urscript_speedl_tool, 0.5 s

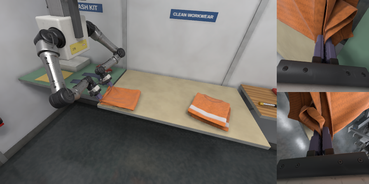R -290 702 908, 55 82 -15, 79 -57 -21, 5. L -235 703 1117, 56 82 -15, -79 57 21, 3. Base. Camera 1555, 3 57 82, 100 -5 0

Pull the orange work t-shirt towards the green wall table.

speedl(in_tool([0.003, -0.029, 0.015, 0.00, 0.01, 0.01]), a=5) # right
rq_move(255) # right
speedl(in_tool([0.001, 0.021, 0.020, 0.00, 0.01, 0.01]), a=5) # left
rq_move(255) # left
set_base([0.000, 0.000, 0.000])
